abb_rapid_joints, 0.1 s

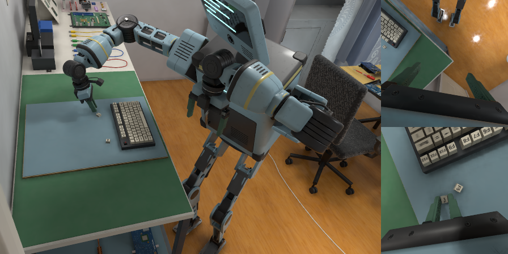R joints -30 99 30 90 109 -82 41, 350 -540 29, -27 21 -94, 64 77 -1, 19. L joints 141 23 -84 108 -59 97 -91, 362 51 324, 0 0 -100, 0 100 0, 110. Torso joints 440. Base. Camera 1045 439 925, -66 -42 -63, -63 76 16
T_ROB_R: MoveAbsJ [-30.3,98.6,30.3,90.4,108.9,-82.1,41.3], vmax, fine, tool0;
T_ROB_R: g_MoveTo 18.9;
T_ROB_L: MoveAbsJ [141.2,22.8,-83.6,108.5,-59.5,97.3,-90.8], vmax, fine, tool0;
T_ROB_L: g_MoveTo 110.0;
Set_torso [440.2];
Set_base [0.0,0.0,0.0];

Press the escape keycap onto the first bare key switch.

T_ROB_R: MoveAbsJ [-30.3,98.6,30.3,90.4,109.0,-82.2,41.1], vmax, fine, tool0;
T_ROB_R: g_MoveTo 0.3;
Set_base [-0.1,0.0,0.0];
